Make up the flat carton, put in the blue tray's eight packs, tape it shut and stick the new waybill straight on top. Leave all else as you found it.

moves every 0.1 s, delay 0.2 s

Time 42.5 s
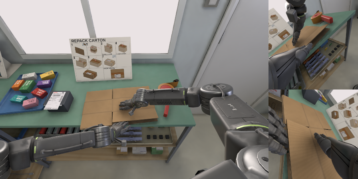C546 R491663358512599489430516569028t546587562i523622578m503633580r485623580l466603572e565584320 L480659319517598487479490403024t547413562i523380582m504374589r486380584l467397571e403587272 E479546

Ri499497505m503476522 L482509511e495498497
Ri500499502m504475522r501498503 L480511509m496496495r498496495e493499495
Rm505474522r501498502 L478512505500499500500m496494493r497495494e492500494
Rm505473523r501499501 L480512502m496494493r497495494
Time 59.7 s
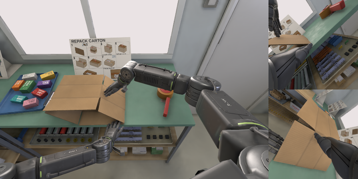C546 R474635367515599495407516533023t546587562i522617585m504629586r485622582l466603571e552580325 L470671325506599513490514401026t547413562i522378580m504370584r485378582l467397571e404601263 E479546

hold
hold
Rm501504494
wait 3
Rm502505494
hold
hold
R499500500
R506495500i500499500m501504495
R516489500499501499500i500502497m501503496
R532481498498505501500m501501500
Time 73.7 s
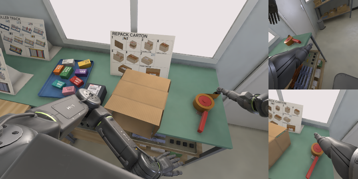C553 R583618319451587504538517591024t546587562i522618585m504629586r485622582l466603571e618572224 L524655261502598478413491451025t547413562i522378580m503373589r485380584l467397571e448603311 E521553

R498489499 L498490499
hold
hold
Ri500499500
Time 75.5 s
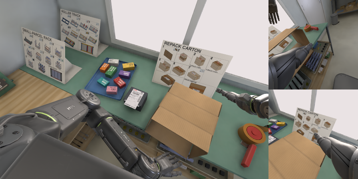C553 R584620318452588504538517591024t546587562i522618585m504629586r485622582l466603571e621572222 L525656260503597478413491451025t547413562i522378580m503373588r486380584l467397571e451603310 E521553

hold
Ri500499500
Ri501502497
hold
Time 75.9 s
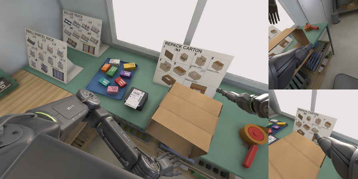C553 R582620319451587504538517591024t546587562i522618584m504629586r485622582l466603571e616572224 L523657261502598478413491451025t547413562i522378580m503373588r486380584l467397571e446603312 E521553

hold
Ri500503496 Lm500498497
hold
hold
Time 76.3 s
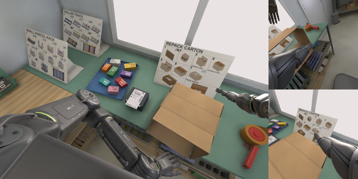C553 R583620319451587504538517591023t546587562i522618585m504629586r485622582l466603571e618572223 L524657260502598478413491451025t547413562i522378580m503373588r486380584l467397571e448603311 E521553

hold
hold
Lm500498497 E490502
E465506
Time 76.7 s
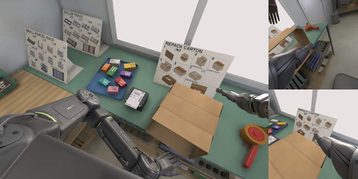C553 R583620319451587504538517591023t546587562i522618585m504629586r485622582l466603571e617572224 L524657261502598478413491451025t547413562i522378580m503373588r486380584l467397571e448603311 E521553

E431512
E402517
E387520
E393519
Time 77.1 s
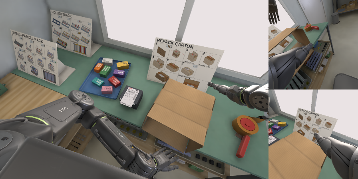C554 R573620329451587499528517595024t546587562i522618585m504629586r485622582l466603571e618572237 L521656264504598479419491442024t547413562i522378580m503373589r486379584l467397571e440603306 E515554

E418514
Ri500499500
Ri500502497
hold
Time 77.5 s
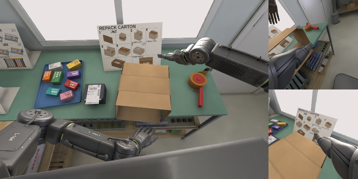C559 R525618354456587478485517597024t546587562i522618584m504629586r485622582l466603571e604571291 L505655273513598482452491413024t547413562i522378580m503374589r485379583l467397571e414601277 E489559

hold
hold
hold
hold
R489490501507505512500 L477508501496495486500
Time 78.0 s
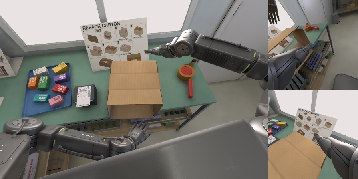C559 R515618356458587475477517596023t546587562i522618585m504629586r485622582l466603571e599570299 L502655274514598484458491410024t547413562i522378580m503374589r485379583l467397571e411601271 E485559

R480483503513510525500 L453515503493491472500
R484486504516515536500 L431520504490487461500
R495496503515516540500 L421518503489486457500
R514514502513516540500 L417512502488486458500
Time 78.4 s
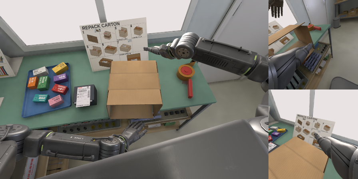C559 R511615358445582484482506598024t546587562i522618585m504629586r485622582l466603571e600571297 L495657275531593480462493408025t547413562i522378580m503373589r486379583l467397571e401600265 E485559

R530530501511516539500 L417505503488486461500
R541547498508515535500 L419495505489487466500
R547559493506515531500i500499500 L423485509491488471500
R545566484505513527500i501502497 L432476518494489475500
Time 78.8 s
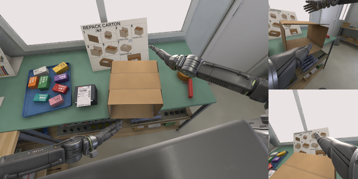C559 R515618361415552507500488599024t546587562i522618584m504629586r485622582l466603571e605580286 L473660278570568477474495404025t547413562i522378580m503373589r485379583l467397571e381592240 E485559

R538569475504512524500 L443471528497488479500r500499498e490483480
R528567465503509522500 L459472540500487481500e498496492
R519564456502506520500i500503496 L474479549503486482500e506511501
R510558447501503518500 L490492558505485482500e518530510
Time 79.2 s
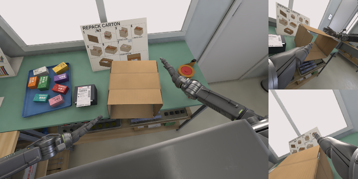C559 R527637357405525521517485597023t546587562i522618585m504629586r485622582l466603571e600598269 L452653284588545483484494401025t547413562i522378580m503373589r486379583l467397571e374584227 E485559

R503553441499500516500 L503505563507483481500
R497545439498498514500 L513518566508482480500r499498497
R494537442498497511500 L520529565509482479500
R495524458 L524536564509482478500
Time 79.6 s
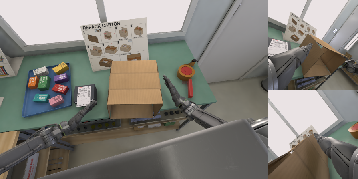C559 R530655341403506524523488597023t546587562i522618585m504629586r485622582l466603571e592608259 L449650303596527499499500400025t547413562i522378580m503373588r486380584l467397571e378591229 E485559

R497513476499499504500 L525539559509482479500r500498497
L520529542506486485500
R500501497 L514517523
L507506508501496497500
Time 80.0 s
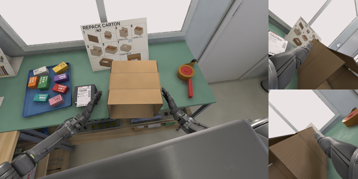C559 R529662328402499522522491597024t546587562i522618585m504629586r485622582l466603571e588611254 L456660323598503518518508402025t547413562i522378580m503373588r485380585l467397571e399610240 E485559

hold
Ri500499500
Ri500502497
L500500500
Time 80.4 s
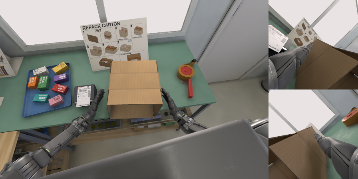C559 R529662328402498522522491597024t546587562i522618585m504629586r485622582l466603571e587612253 L458662327597498523523509403025t547413562i522378580m503373588r485380585l467397571e409615245 E485559

hold
hold
hold
hold
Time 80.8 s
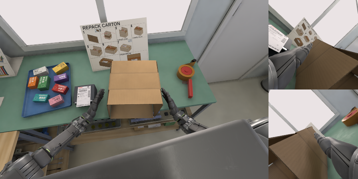C559 R529662328402498522522491597023t546587562i522618585m504629586r485622582l466603571e587612254 L458662327597498523523509403025t547413562i522378580m503373588r485380585l467397571e409615245 E485559

R500498498 L500499499
R500498497
Lm500498497
R500499498 L500499499
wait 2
R489499498 L510499499
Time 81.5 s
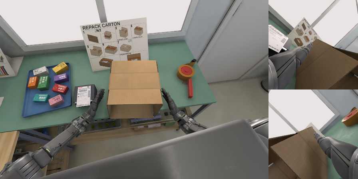C559 R529662328402498522522491597024t546587562i522618585m504629586r485622582l466603571e587611253 L458662327597498523523509403025t547413562i522378580m503373588r485380585l467397571e409615245 E485559

R478499498 L520499499
R472499497 L526499499
R473499497i500499500 L525499499
R479497498i501502497 L520497499
R483493499499500500500 L516493499499500500500
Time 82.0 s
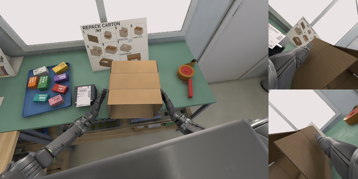C559 R524662327402498522522492597024t546587562i522618584m504629586r485622582l466603571e585613253 L463662327597498523523509403025t547413562i522378580m503373588r485380584l467397571e411616245 E485559

R489486500497499500500i501503496 L511486499497500500500m500499498
R493479501495499500500i501501498 L508479499495500500500
R496471502491498499500i501501498r500499501 L506470500491500499500i500501501m501504504r500499498
R497464505488497499500i501500499m500497503 L505464500488501499500m501504504
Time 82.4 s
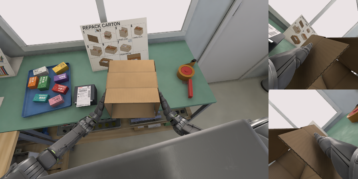C559 R518660327403498523523493597026t546587562i522620582m504631583r485623581l466603571e584614251 L468661327597499524524507403026t547413562i522378580m503370584r485378582l467397571e412616243 E485559

R497457509482496500500i501498502m500496504 L504456502482501499500m502504504
R498452513476496500500i501499499m500496505r500497503 L504451504477500498500m502504504
R497449516472495500500i501497502m500496504r500497504 L504448506472500498500m502502501
R497449517470495499500i501497501r500497504 L505449508470500497500i500502501m502505503r500499498
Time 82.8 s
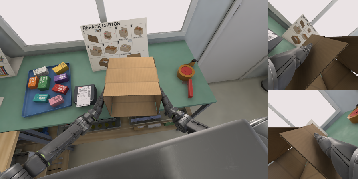C559 R518651329403502523523504597027t546587562i522621580m504631582r485624579l466603571e591609249 L469651328596501526526495404026t547413562i522378580m503370584r485378582l467397571e404613238 E485559

R497451519469493499500i501499498m500495505r500497504 L504452509469501497500i500502502m502503501
R497455520469492500500i501498499m500495506r500497503 L503456510469501496500r500500498
R497460522469491501500i501501497r500497503 L501461512469503495500i500501502m501505503r500499497
R499466523469490501500i501500500 L500466513469504494500i500502503m500503503r500499497
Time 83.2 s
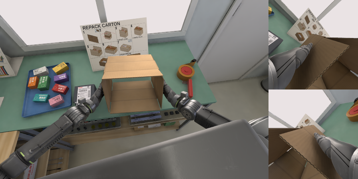C559 R518636335402509518520535592026t546587562i522621580m504631583r485623580l466603571e601600252 L469636331596508528529465411026t547413562i523379580m504369583r485378581l467397571e393606239 E485559

R502472526468491501500m500493508r500495505 L499472514470505492500i500503504m500504505r500499497
R505476528468492501500i500498503r500495506 L499476515470504491500i500504504r500499497
R505480528468492502500m500492510 L498482516470504490500m500506508r500500497
R502483528469491504500i500501500m500494508r501495505 L497485517470503490500i500504504
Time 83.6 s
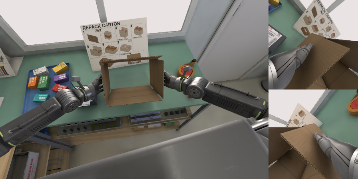C559 R518626343401512506512564576027t546587562i523622577m503632581r485624579l466603571e609582272 L468625336596512524526436428028t547413562i523377579m504368580r485375578l467397571e385592251 E485559

R499489529469491505500i499500502m501493508 L496491518471503489500m500505507r499499497
R498494531469492505500m501494507r501497503 L495495520471502488500r500501502
R498501531470493504500r500499502 L495502521472502488500m501506508r500503506
R497506529472494504500r500500501 L496506520474501488500m501508509
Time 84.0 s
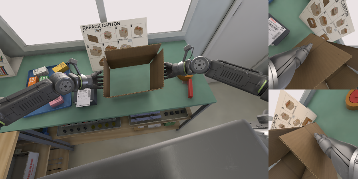C559 R521621353401510494505588547026t546587562i523622579m504630584r486619584l466603571e605579286 L466621342598509518516412456026t547413562i523380582m503368581r485375575l467397571e384581264 E485559

R497510523477496504500 L497510516479501489500r500501501
R496512516482497503500i500498502 L499512511485500491500m501506507r500503503
R496514510488498503500m499493507 L500514506490500493500r500503504
R496514505492499502500r499499501 L501514503494500495500i500500501m501506508r500502503
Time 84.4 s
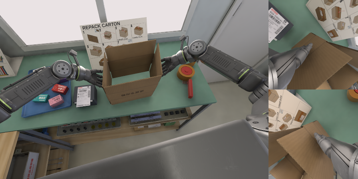C559 R521623361401504487501598522026t546587562i523622580m504631583r486620584l466603571e597584293 L464623347599504516507402480025t547413562i522381583m503369583r485376579l467397571e389582269 E485559

R497513503495499502500i499498502 L501512502496500496500
R498510502496500502500i499498503m499491509 L500509501i500500501m502509510r500504504
R502506501m499491509 L496505499m502508509r500504505
R507502501r500499500 L492502497i500499498
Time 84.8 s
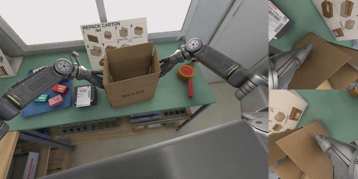C559 R521627364401502485500599511026t546587562i523621580m504630583r485620584l466603571e591586298 L464628349599502515503401490026t547413562i522380583m503368582r485376580l467397571e393585271 E485559

R515499503m499491509r500502498 L484499494m502508508
R523495504i500500499m499493507r500503497 L477495491r500501500
R532483503i500501498 L470483486m500506505r500499498e480490484
R537470500m500504496e519479497 L467471481500500499500m499496496r500498497e473482480
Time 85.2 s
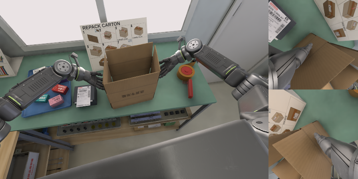C559 R523629365401501484500600509022t546587562i522619583m503625589r485619585l466603571e590587299 L461629349599501515502400491023t547413562i522381584m505374589r485380584l467397571e393586271 E485559

R540456496m501507494e527469495 L466456477m499493493
R538449493m501506494e528467493 L469449475m499493493
R528459494m501504496e520475494 L478458480
R515475495m500502498
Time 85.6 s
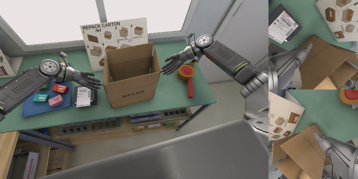C559 R534622366401500485499600509022t546587562i522620581m503625590r485622582l466603571e595582297 L452622344599500516501400491022t547413562i522382584m504375589r485379582l467397571e385581264 E485559

hold
L498497499
hold
hold
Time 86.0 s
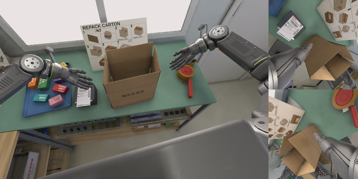C559 R541611365401500485499600509025t546587562i522620581m504629586r485622582l466603571e601575296 L446612340599500516501400491024t547413562i522382584m504371586r485379582l467397571e379576260 E485559

B503497501
B510487504
B519476507
B523471508
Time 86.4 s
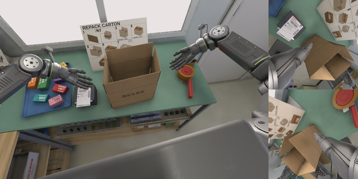C559 R541611365401500485498600509025t546587562i522620581m504629586r485622582l466603571e601575296 L446611340599499515501400491024t547413562i522382584m504371586r485379582l467397571e379576260 E485559

B520476506
hold
hold
hold
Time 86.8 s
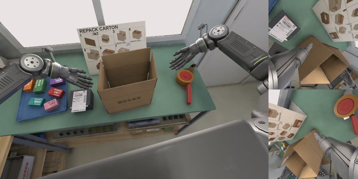C560 R540612365401499485498600508025t546587562i522620581m504629586r485622582l466603571e599575295 L446612340599500515501400492024t547413562i522381584m504371586r485379582l467397571e378576259 E485559

hold
hold
hold
hold
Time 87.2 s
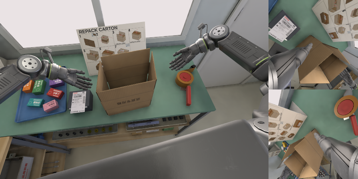C559 R541610365401500485499600509025t546587562i522620581m504629586r485622582l466603571e602575297 L446611340599499515501400490024t547413562i522381584m504371586r485379582l467397571e380576262 E485559

hold
hold
hold
hold
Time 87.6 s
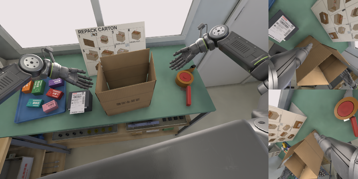C560 R541612365401499485498600508025t546587562i522620581m504629586r485622582l466603571e600575294 L446612340599500515501400491024t547413562i522381584m504371586r485379582l467397571e378576258 E485559

Li500498497
hold
hold
Lt503501501i500498498
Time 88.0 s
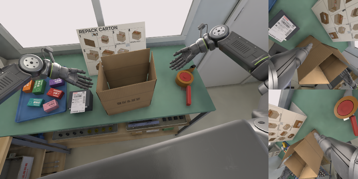C559 R541611365401500485499600509025t546587562i522620581m504629586r485622582l466603571e601575296 L446611340599499515501400491024t547413562i522381584m504371586r485379582l467397571e379576260 E485559

Lt519517508i499500500m500502502r501500501
Lt524545522i497503502m500507504r502503503l501500500
Lt508573532i496506505m500511504r503505503l504499499
Lt471589527i497508505m500515503r503509505l506499499
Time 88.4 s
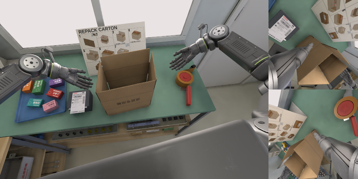C559 R541611365401500485498600509025t546587562i522620581m504629586r485622582l466603571e601575295 L446611340599500515501400491027t552416564i522380583m504372586r485378582l467397571e379576259 E485559

Lt445580508i498506504r503505502l506499500
Lt454550496r502503501
Lt472525490r501502501l502499499
Lt489509494
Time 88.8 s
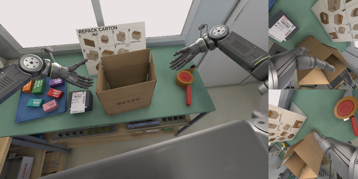C559 R541611365401500485498600508025t546587562i522620581m504629586r485622582l466603571e601575295 L446611340599500515501400491081t542506599i518389589m504388591r489387587l472396570e379576259 E485559

Lt497504497
Lt498501498
Rt503499501i500499502
Rt516484510i499492509m500495505r501498502
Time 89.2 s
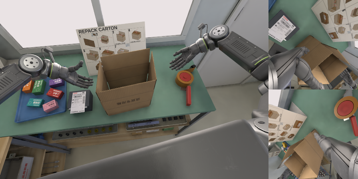C559 R541611365401500485498600509025t546587562i522620581m504629586r485622582l466603571e601575295 L446611340599500515501400491081t513531590i518390590m504389591r490388588l474395570e379576259 E485559

Rt518460525i497485514m500484512r502491508l502498503
Rt500436537i496478517m500471517r503484513l505493508
Rt464423534i497478515m500470514r503476516l508487513
Rt451438519m500479508r502483510l508487511
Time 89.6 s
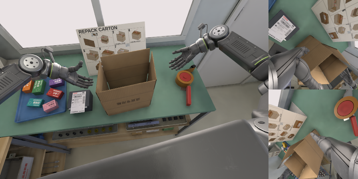C559 R541611365401500485498600509032t560574572i521613589m504623591r486619585l467603572e601575295 L446611340599500515501400491081t513531589i518390590m504389591r490388588l474395570e379576259 E485559

Rt464464506i499490505m500487503r502485507
Rt484481497r501491503l502497502
Rt492492498l501499501
hold
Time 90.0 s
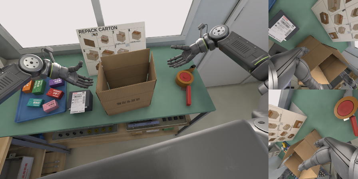C559 R541611365401500485498600509080t521497606i518592603m504593605r489596600l475589585e601575295 L446611340599500515501400491081t513531589i518390590m504389591r490388588l474395570e379576259 E485559

R497500500506495496500t495508501i500494502m500494500r500494500l501496503e497496506 L500496498506506503500t500495505i500506505m499507505r500507505l501504505
R493502501517486488500t498515501i500489501m500489500r500489500l501491505 L502489496516516509500t500490508i500512509m499512509r500512509l502508509
R489503502527477481500t499515501i500488501m500489500r500488500 L503483495526526515500t500489508i500513509m500513509r500513509l502509509
R487504503533471476500t500511500i500490500m499489500r500488500l501492504e492485517 L504479494533533519500t500492506i500513509m500512508r500512508l501510509
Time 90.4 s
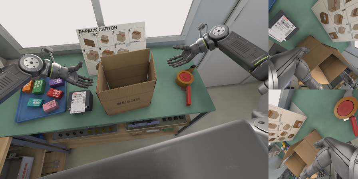C559 R541611365401501484499600509080t514491604i517588605m504589605r489589602l476588586e601575296 L446611340599500514501400490081t513530590i518391591m504390592r490390589l474395570e379576260 E485559

R487503504534469475500t500510500i500491500m499488500r500488500l500490503e492484516 L504478493535535519500t500495503i500512507m500513506r500512507l501510508
R487503503534467474500t500505500i500490500m500488500r500489500l500489502 L505477492537535519500t500497502i500513506m500512505r500512505l500510508
R488502502534467474500t500505500i500492500m500495500r500495500l500493501 L506477491538534518500t500496502i500515503m500512502r500512502l500510506
R489500501534466474500i500497500m500496500r500496500l500496500 L507476491539533518500t500494503i500512501m500510501r500511501l500510505
